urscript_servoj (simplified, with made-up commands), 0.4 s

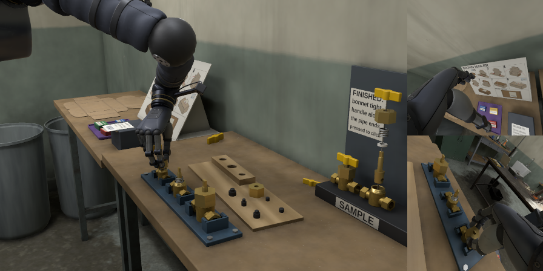R joints 11 68 -47 111 73 -107 -145, 223 -405 62, -7 -12 -99, -99 -9 8, 21, tips 14 28 124, 24 64 125, 7 64 126, -10 43 56, -22 42 51. L joints 93 0 -73 79 53 -98 71, 580 -94 427, 0 0 -100, -100 0 0, 96, tips 15 12 123, 21 -106 124, 4 -106 125, -13 -107 122, -28 -104 102. Torso joints 853. Base. Camera -624 -1000 448, 83 47 -30, 48 -88 -3
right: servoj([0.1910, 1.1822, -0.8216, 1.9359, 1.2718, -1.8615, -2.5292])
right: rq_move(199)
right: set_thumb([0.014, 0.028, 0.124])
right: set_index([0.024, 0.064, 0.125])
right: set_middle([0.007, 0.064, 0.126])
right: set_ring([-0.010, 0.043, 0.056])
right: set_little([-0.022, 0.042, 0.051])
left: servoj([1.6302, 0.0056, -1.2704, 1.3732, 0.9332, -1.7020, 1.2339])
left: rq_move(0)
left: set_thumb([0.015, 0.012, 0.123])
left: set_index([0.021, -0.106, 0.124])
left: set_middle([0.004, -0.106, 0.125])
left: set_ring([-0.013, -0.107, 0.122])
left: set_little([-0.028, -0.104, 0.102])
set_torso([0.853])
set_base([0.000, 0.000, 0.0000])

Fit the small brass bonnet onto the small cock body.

right: servoj([0.1852, 1.1806, -0.8258, 1.9279, 1.2637, -1.8513, -2.5346])
right: rq_move(238)
right: set_thumb([0.015, 0.042, 0.120])
right: set_index([0.023, 0.059, 0.124])
right: set_middle([0.006, 0.054, 0.122])
right: set_ring([-0.011, 0.042, 0.056])
right: set_little([-0.021, 0.042, 0.051])
left: servoj([1.6302, 0.0049, -1.2706, 1.3722, 0.9331, -1.7017, 1.2335])
